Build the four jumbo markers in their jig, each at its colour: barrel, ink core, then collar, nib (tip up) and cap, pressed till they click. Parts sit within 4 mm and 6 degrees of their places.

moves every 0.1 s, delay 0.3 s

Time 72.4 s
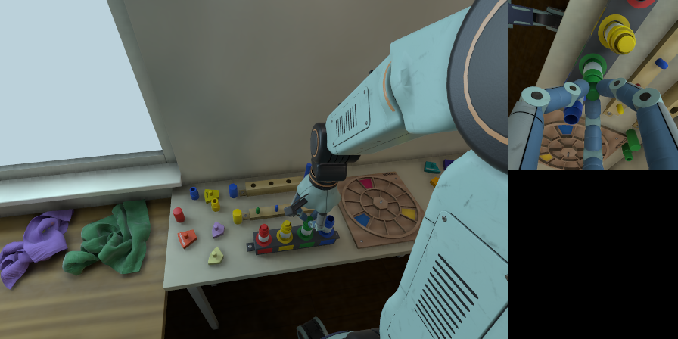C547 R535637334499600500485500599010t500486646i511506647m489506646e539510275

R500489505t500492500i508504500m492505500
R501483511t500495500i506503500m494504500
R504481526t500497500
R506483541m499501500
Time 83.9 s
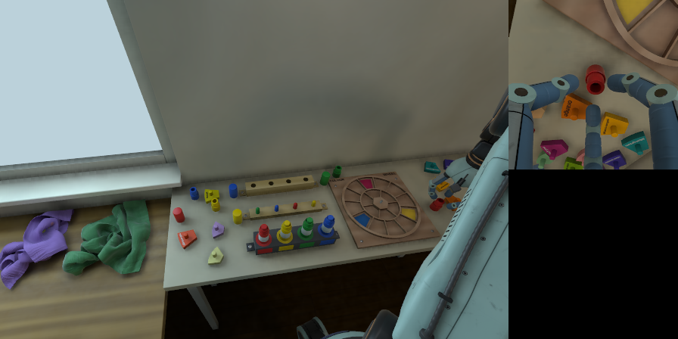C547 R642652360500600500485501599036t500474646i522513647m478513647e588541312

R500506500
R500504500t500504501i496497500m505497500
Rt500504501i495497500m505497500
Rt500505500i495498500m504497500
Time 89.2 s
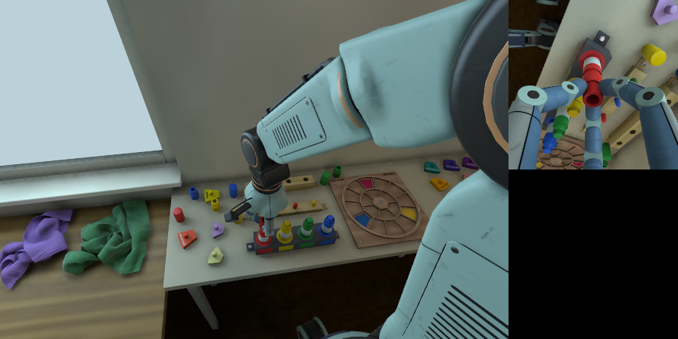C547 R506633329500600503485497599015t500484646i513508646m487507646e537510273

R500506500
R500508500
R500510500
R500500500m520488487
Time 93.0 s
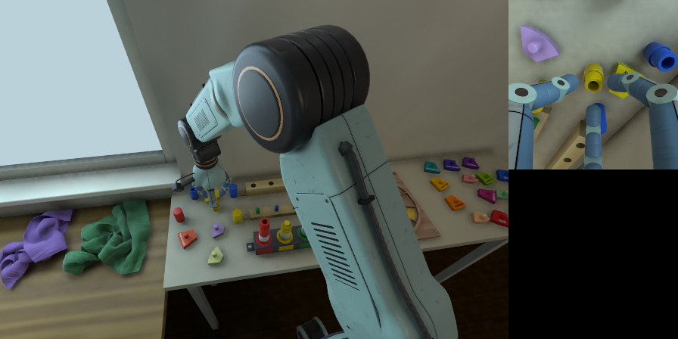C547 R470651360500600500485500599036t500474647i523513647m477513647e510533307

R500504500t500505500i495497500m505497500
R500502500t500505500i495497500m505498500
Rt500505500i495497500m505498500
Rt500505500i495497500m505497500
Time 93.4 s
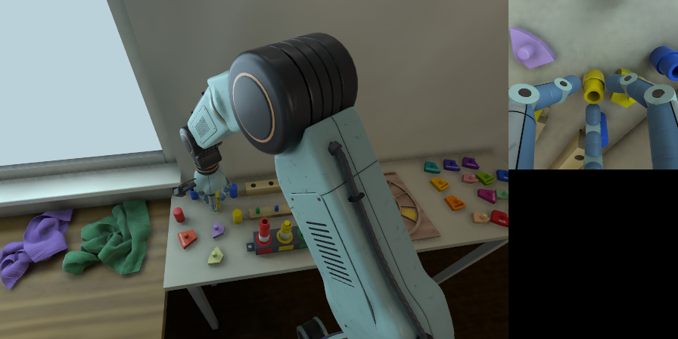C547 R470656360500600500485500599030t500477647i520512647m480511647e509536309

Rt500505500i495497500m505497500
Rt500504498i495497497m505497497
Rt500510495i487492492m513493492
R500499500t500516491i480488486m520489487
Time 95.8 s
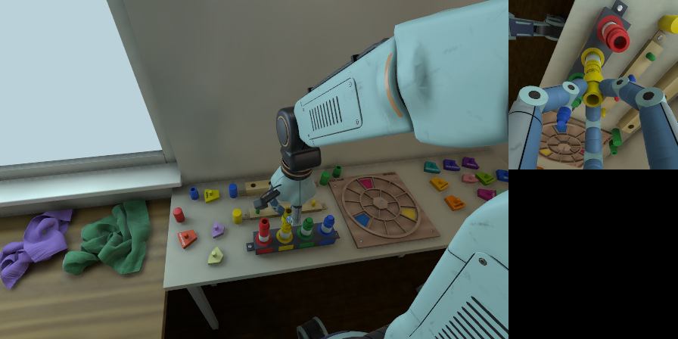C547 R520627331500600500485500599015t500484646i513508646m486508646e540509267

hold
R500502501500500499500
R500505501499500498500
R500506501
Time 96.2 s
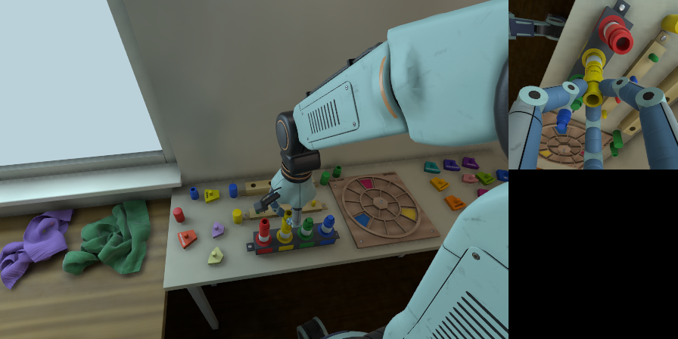C547 R520628331500600500485500599015t500484646i513508646m486508646e539509268

R500506501
R501505500
R500505499
R500506500
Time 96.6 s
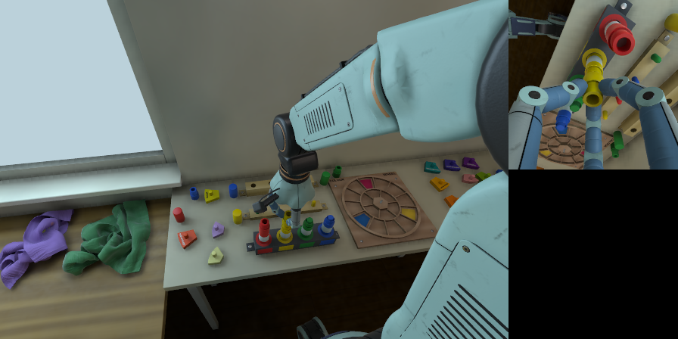C547 R520630332502600499485501599015t500484646i513507646m486508646e539509270

R500506500
R500506500
R500506500
R500505500
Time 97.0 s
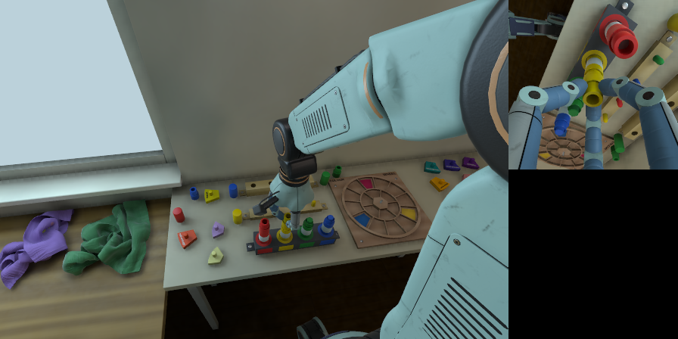C547 R520632332502600499485501599015t500484646i513507646m486508646e538510272

R500505500
R500507500
R500509500
R500500500500500500500i480489487m520488487
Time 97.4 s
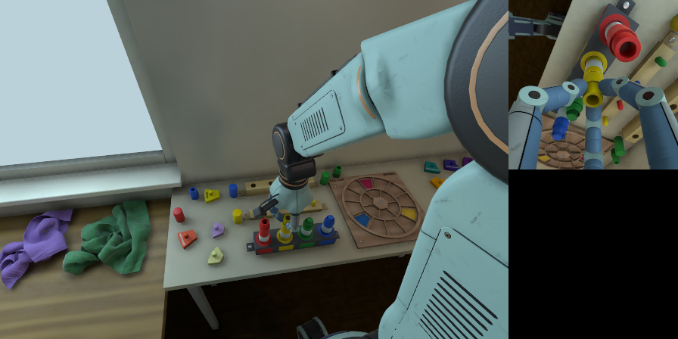C547 R520634332502600499485501599015t500484646i513507646m486508646e537510274

hold
hold
hold
hold
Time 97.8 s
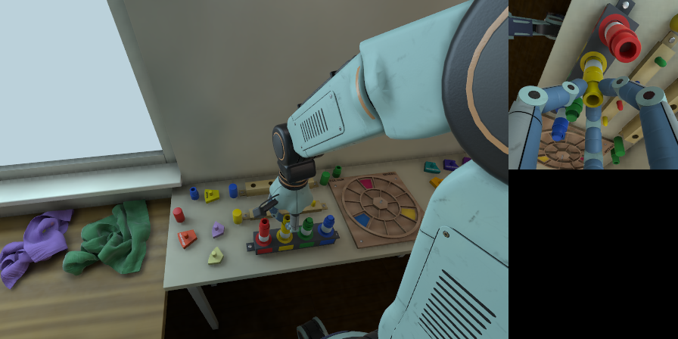C547 R520634332502600500485501599015t500484646i513507646m487508646e537510274

hold
R500499499t500514493i483489490m517490490
Rt500506497i492495496m508496496
R500498500t500499500i501500500m499500500
R500496501t500497500i502501500m498501500
R500488501t500496500i504502500m496502500
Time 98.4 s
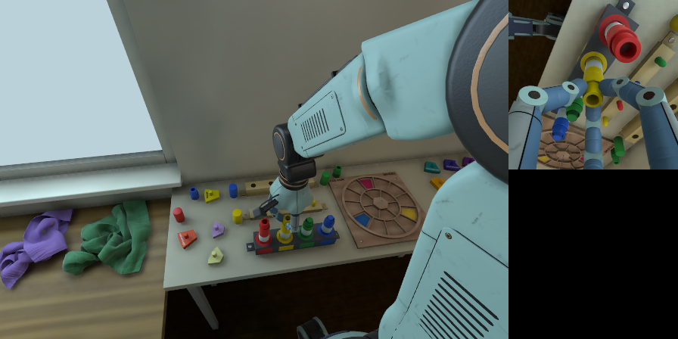C547 R520634331502600500485501599015t500484646i513507646m486508646e537510273

R496481502t500492500i508505500m493504500
R482481510501497500500
R466485520501494500500
R456494525501492500500
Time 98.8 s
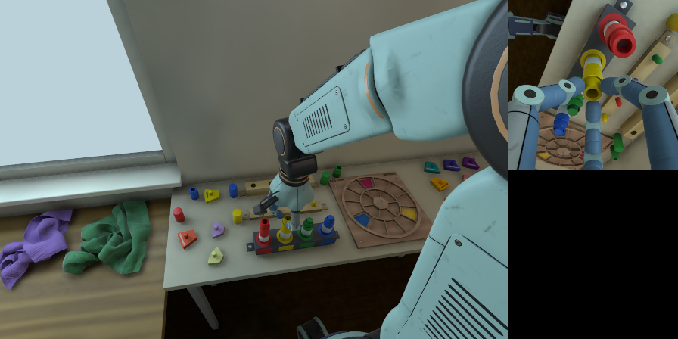C547 R520631332502600500485501599023t500480646i516509646m483509646e538510271

R453501526502492501500
R454505526503492501500
R454508526503492501500
R453510526502492501500
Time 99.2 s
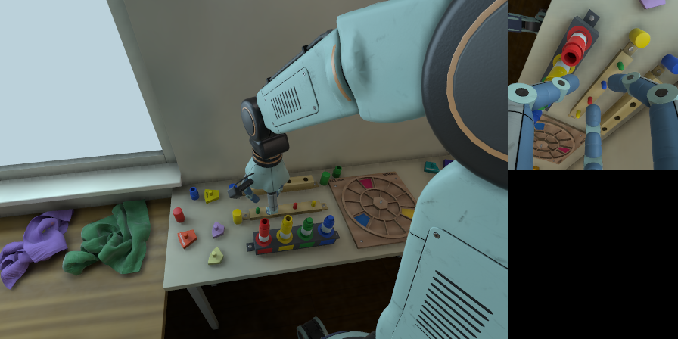C547 R504626340502600502476499597036t500474647i523513646m478513646e536511275

R454512526502492501500
R455514526503492501500
R455515526503492501500
R457518525502492501500
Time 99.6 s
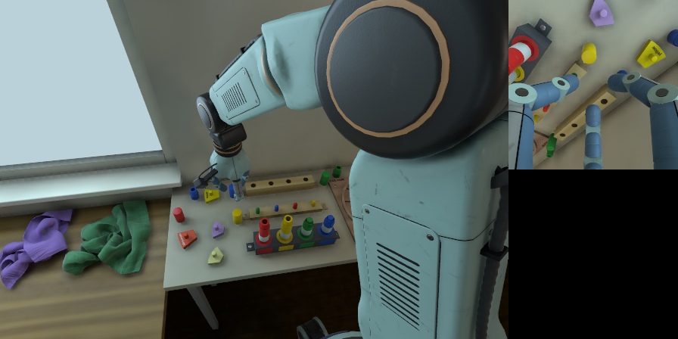C547 R484629352501600505465496593036t500474647i523513646m478513646e526517288

R458521524502492501500
R461524522502493501500
R467525519502494501500
R480522513502496501500
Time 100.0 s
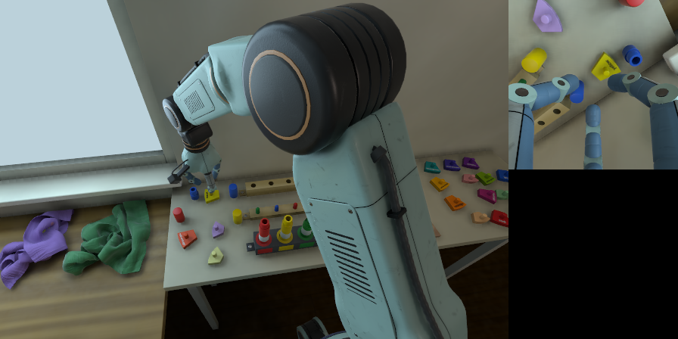C547 R464636363500600508454493588036t500474647i523513646m478513646e513527300

R490518506
R497510502501499501500
hold
hold
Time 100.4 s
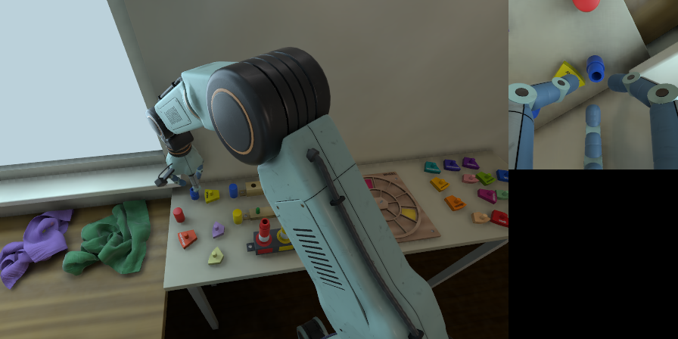C547 R452646370499600510447491584036t500474647i523513646m478513646e503539308

R500500500
R500501500500501500500
R499502501499504500500
R499504502497507501500
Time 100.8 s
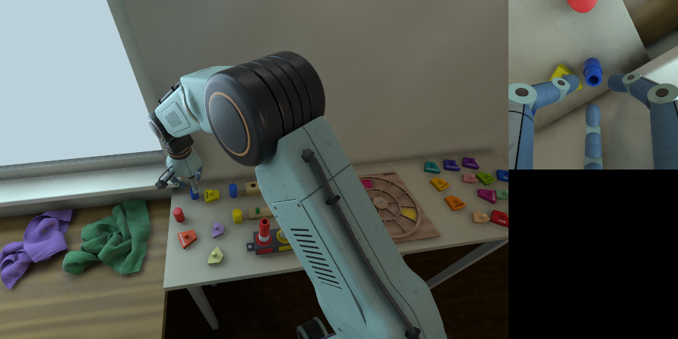C547 R452648371499599510447490584036t500474647i523513646m478513646e502540309

R500507502496508501500
R500509501497508500500
R499511500498505500500
R500512500499502500500
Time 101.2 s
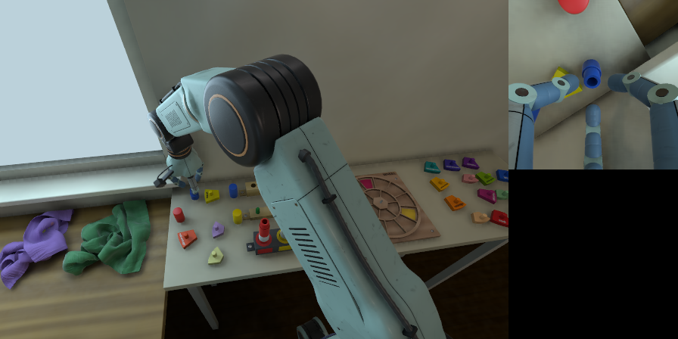C547 R451649371499600508453493588036t500474647i523513646m478513646e502541310

R501511500500501500500
R500509500t500505500i496498500m504498500
R500507500
R500505500t500505500i496498500m504498500
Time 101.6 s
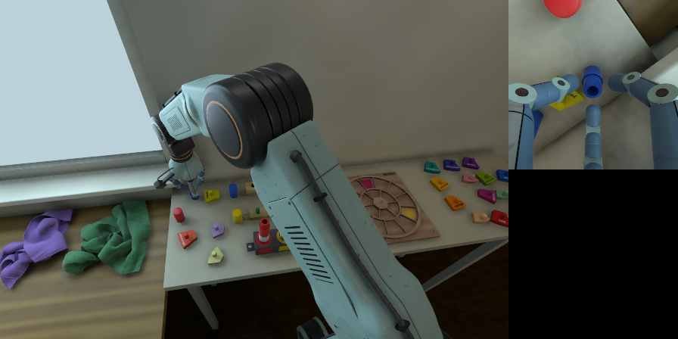C547 R451654371499600505459495591036t500474647i523513646m478513646e500545312

Rt500505500i496498500m504498500
Rt500505500i496498500m504498500
Rt500505500i496498500m504498500
Rt500505500i496497500m504498500
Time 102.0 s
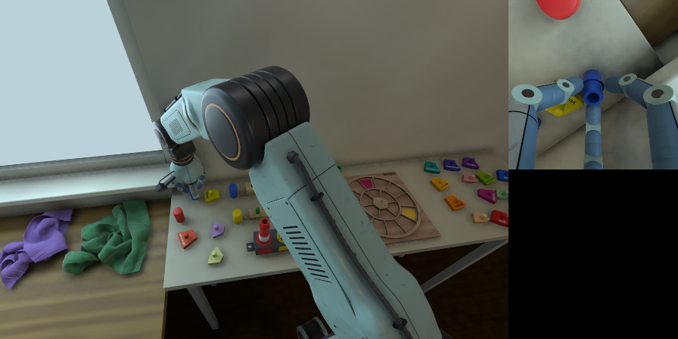C547 R451657371499600505459495591027t500479647i519511646m481511646e500546313

Rt500505500i496497500m504497500
Rt500504498i495497497m505497497
R500498500t500509494i487492492m513492492
R501489500t500515491i480488487m520488487
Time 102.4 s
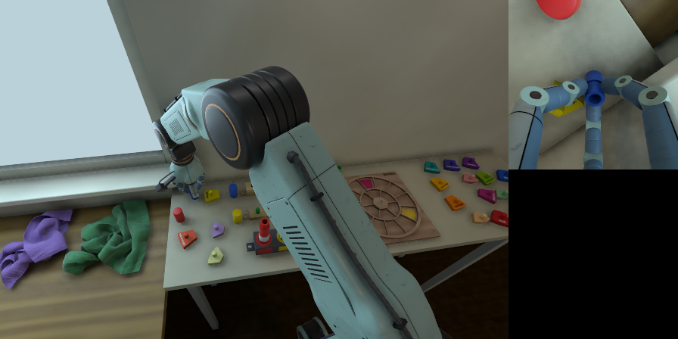C547 R451657371499600505459495591018t500485647i516509647m485509647e500546313

R504478499t500516491i480488487m520488487
R515468494500501500500
R527464490500503500500i480489488
R537466487500503500500
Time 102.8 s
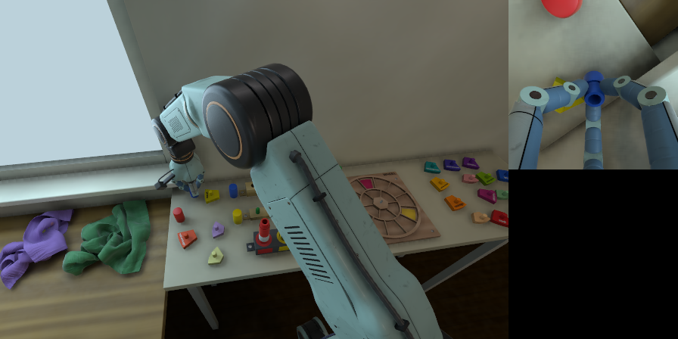C547 R452653371499600505459495591015t500486646i514508646m486508646e500545312

R543473484499503499500
R547478483499504499500
R548481482500504500500
R550484482500504500500
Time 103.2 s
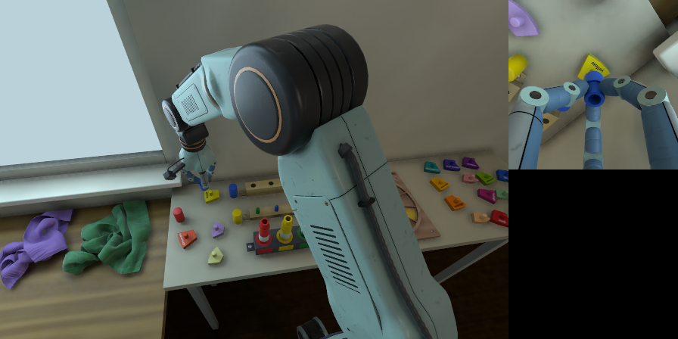C547 R465639366499600506462494592015t500486646i514508646m486508646e509533305

R550487482499505499500
R551489482499505499500
R550491482499504499500
R551492481499504499500
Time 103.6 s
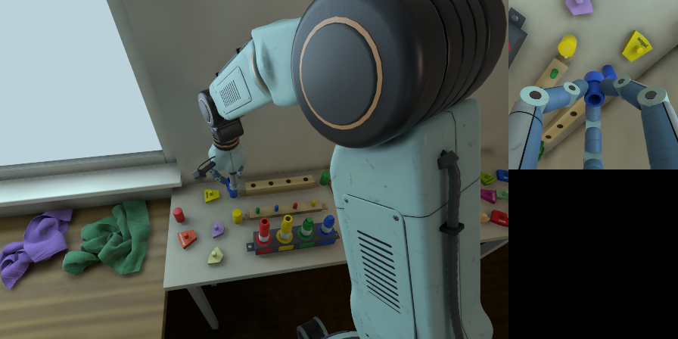C547 R486631358499600506468494595015t500486646i514508646m486508646e523521295

R551493481500504499500
R552495481500504499500
R551496482499504499500
R552497482499505499500
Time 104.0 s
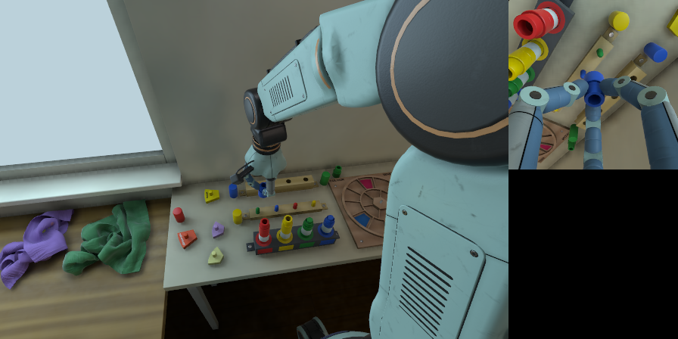C547 R509627350499600506474495596015t500486646i514508646m486508646e533513283

R551499482500505499500
R547502483500504499500
R543504484499503499500
R531507489499503499500
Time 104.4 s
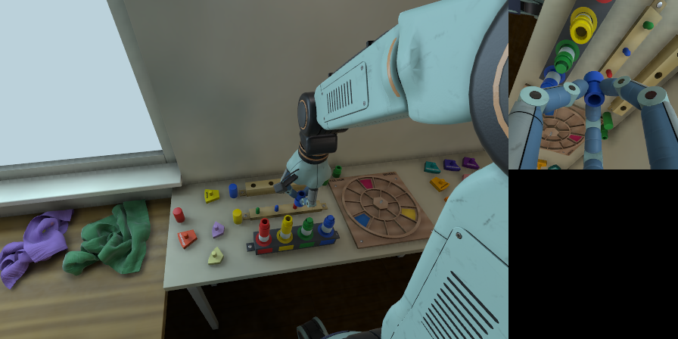C547 R532625342500600505481495598015t500486646i514508646m486508646e539510271

R519509494
R509506498
hold
hold
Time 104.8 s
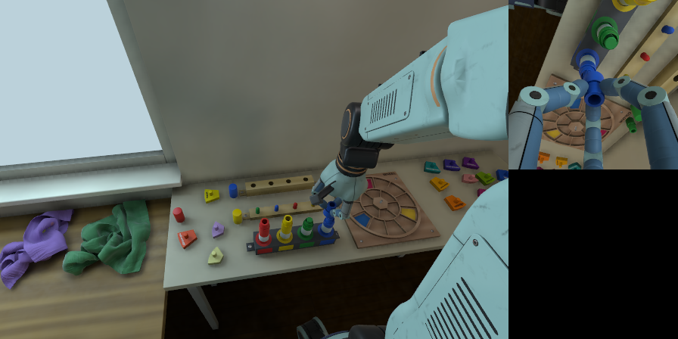C547 R548627336500600505485495599015t500486646i514508646m486508646e539509266

hold
R500501500
R500503500499500500500
R499505500
R499506501499500499500
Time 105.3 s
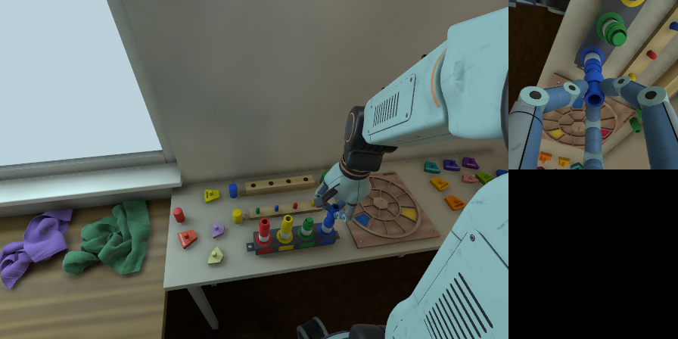C547 R549628335501600505485495599015t500486646i514508646m486508646e540509267

R500506500
R500505500
R500505500
R500506500
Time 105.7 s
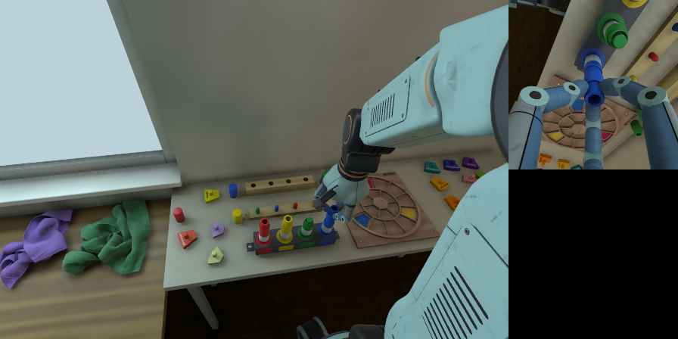C547 R549630335502600504485497599015t500486646i514508646m486508646e540509269

R500506500
R500505500
R500505500
R500506500
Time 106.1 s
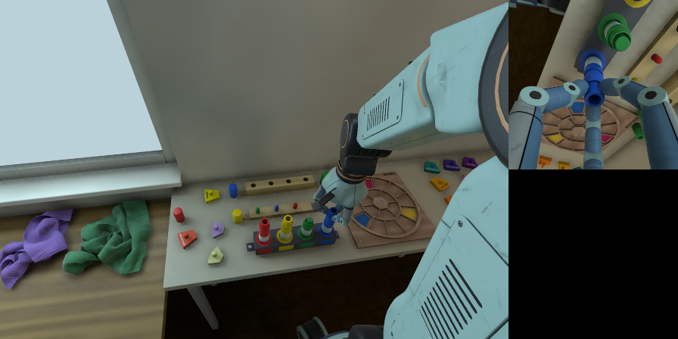C547 R549633335502600503485497599015t500486646i514508646m486508646e540510271

R500506500
R500508500
R500509500
R500500500
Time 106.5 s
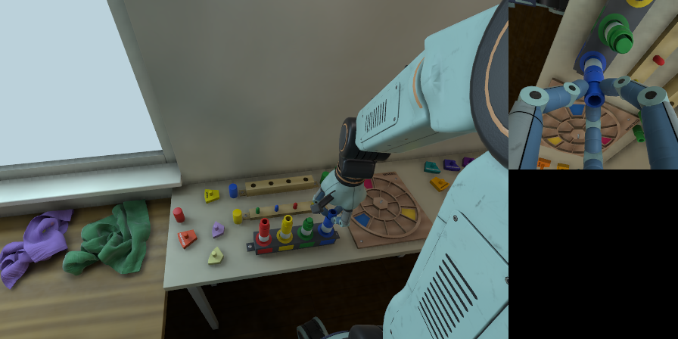C547 R549635336502600504485497599015t500486646i514508645m486508646e540510273

hold
hold
hold
hold
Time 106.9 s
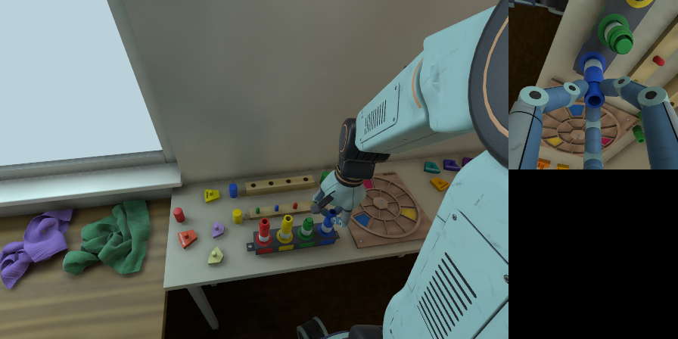C547 R549634336502600503485497599015t500486646i514508646m486508646e540510273

hold
R500500500t500511495i486492492m514492492
R500499500t500503499i496497498m504498498
R500499500t500499500i501501500m499501500
R500497500t500497500i503502500m497501500
R500489500t500494500i504503500m496502500
R501482503t500490500i507504500m493504500
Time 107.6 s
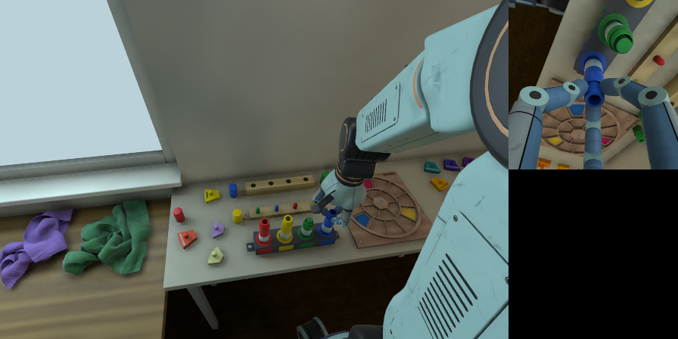C547 R549634335502600503485497599017t500485646i515509646m485508646e540510273

R505481515501499501500t500492500i505503500
R509484530501498501500
R511493542501497500500
R512502546502497500500i501500501
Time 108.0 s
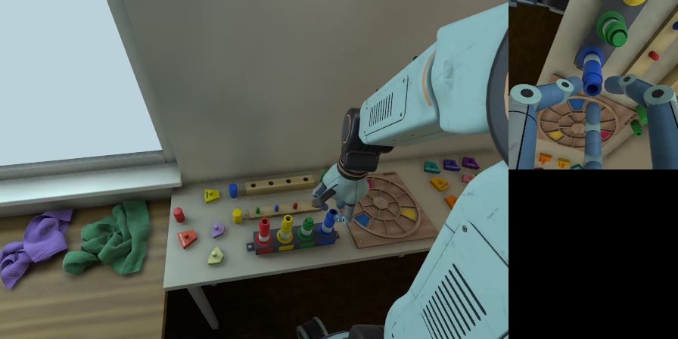C547 R549629337502600504485497599031t500477646i520512646m480511646e540509270

R513508547502497501500
R513511546502496501500
R513514545502496500500m500500501
R512517544503497500500
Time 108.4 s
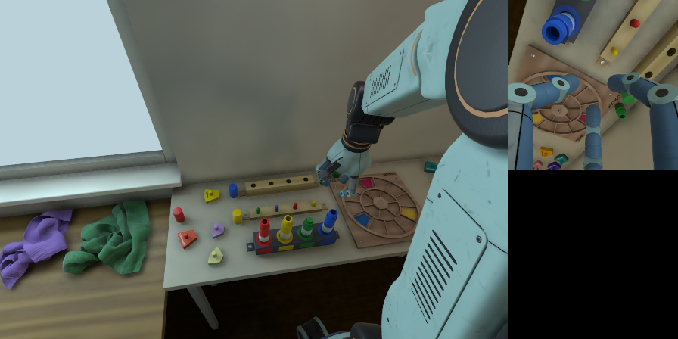C547 R555627355500600506481495598036t500474646i522513646m477513646e541512280

R511520543503497500500
R511523540502497500500
R510526535502498500500
R508526527502498500500
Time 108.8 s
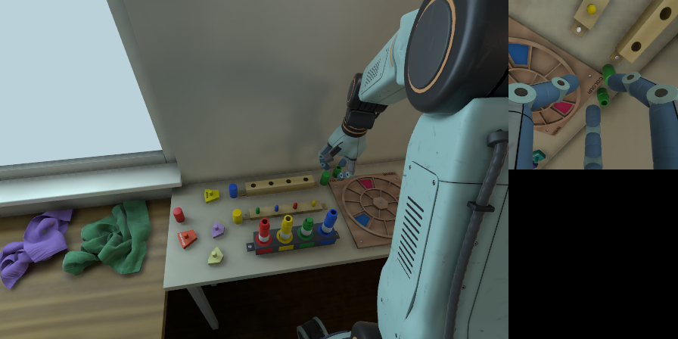C547 R560633375499600508476492597036t500474646i523513647m477513647e545519299

R505522516
R502517507
R500508502
R500503500501500500500
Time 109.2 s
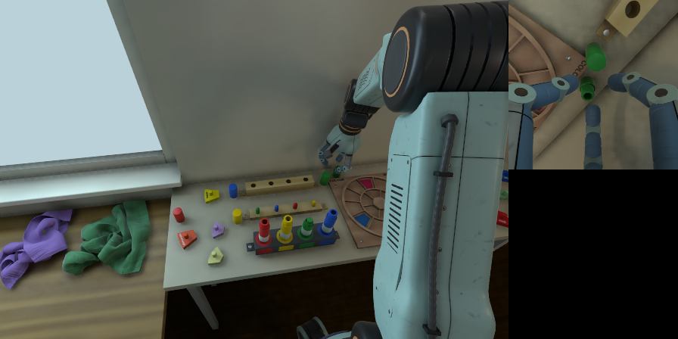C547 R564645389499600509472491596036t500474646i523513647m477513647e549529314

R500500500
hold
hold
R504498502501502501500
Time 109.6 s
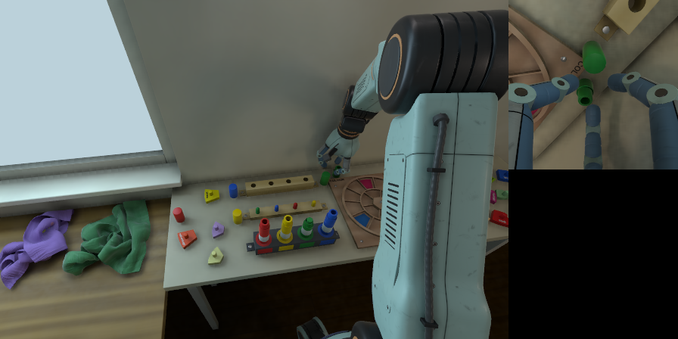C547 R564648390499599510472490596036t500474646i523513647m477513647e549532317

R509496504502504501500
R514497505502507501500
R515499506503508502500
R513502505503506501500
R509504504502504501500
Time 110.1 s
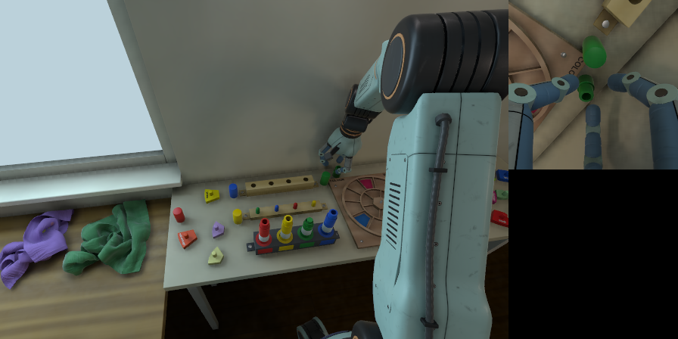C547 R566647391498599512475488596036t500474646i523513647m477513647e550532317

hold
R501501500500501500500
hold
hold
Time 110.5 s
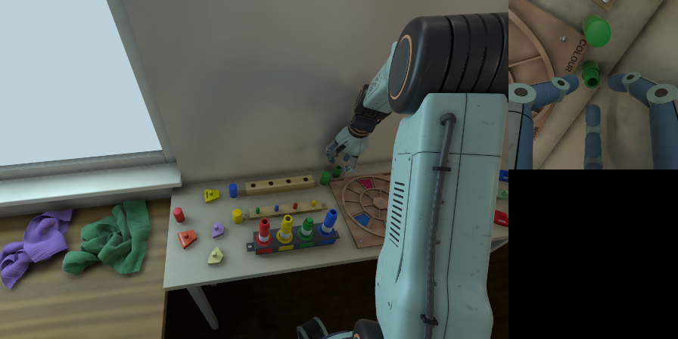C547 R572647393497599516485484598036t500474646i523513647m477513647e553533317

R500505502502500500500
R500509503504500500500
R500513502504500501500
R500514501
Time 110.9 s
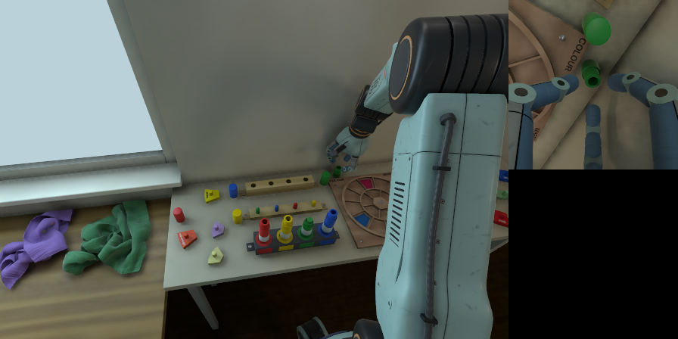C547 R572648393497599516486484598036t500474646i523513647m477513647e553533317

R500513500501500500500
R500511500t500504501i495497500m505497500
R500507500
R500504500t500505500i495497499m505497499
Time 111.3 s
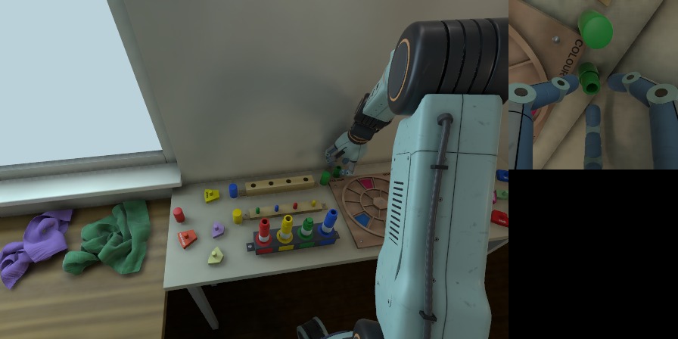C547 R572653394497598520486479597036t500474646i523513647m477513647e554535319

Rt500506500i495497500m506497500
Rt500506500i495497500m505497500
Rt500505500m505498500
Rt500501499i499499499m502499499
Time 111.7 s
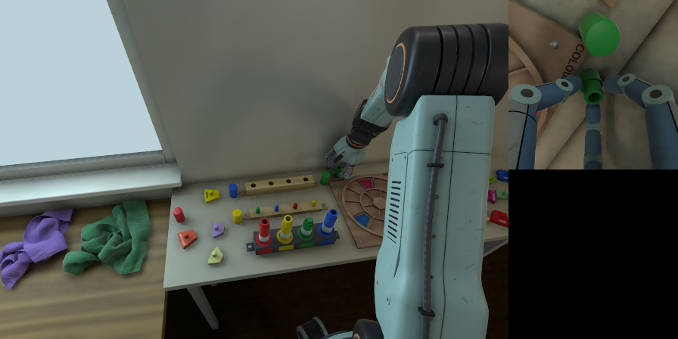C547 R572656394497598521486479597027t500478647i518511647m482510647e554536321

Rt500507497i491495495m509495495
Rt500513493i483490490m517490490
R500498500t500517491i478488486m521488486
R500490500i479489487
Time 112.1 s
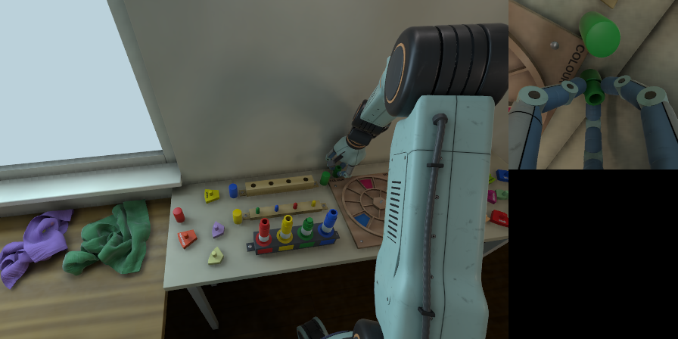C547 R572656394497598521486479597019t500483647i516509647m485509647e554536321

R499480497m520488487
R493471489
R487465480
R482466471
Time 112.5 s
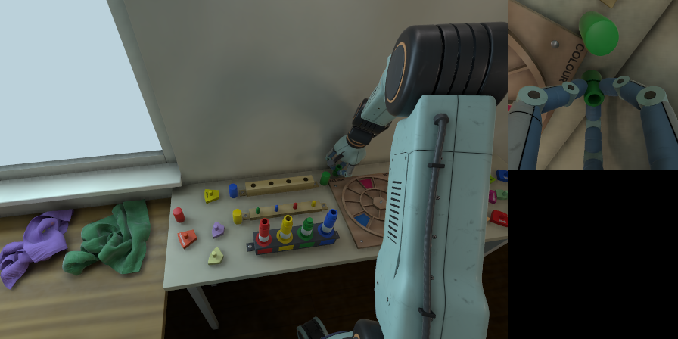C547 R572655394497598521486479597015t500485646i514508646m487508646e554535320

R479471465499500500500
R477476462
R476480461
R475483459499500500500
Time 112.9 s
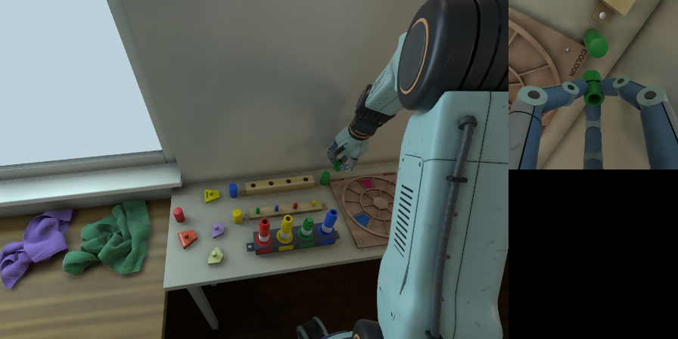C547 R567641386497598521486479597015t500485646i514508646m487508646e550525308

R475486459498500500500
R475488458
R474490457
R473492456499500500500
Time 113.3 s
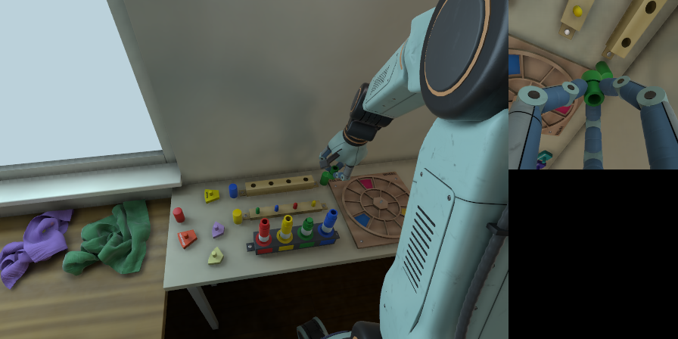C547 R556631369497598521486479597015t500485646i514508646m487508646e543515290

R474494458
R476497461
R479500465
R485505475498500500500
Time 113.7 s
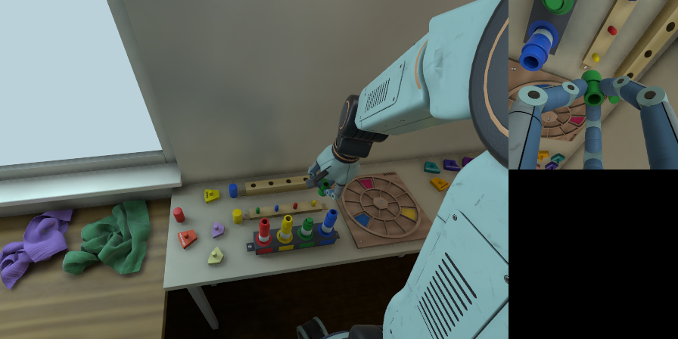C547 R545626350498598520486480597015t500485646i514508646m487508646e540509271

R491508486
R496506495
hold
hold
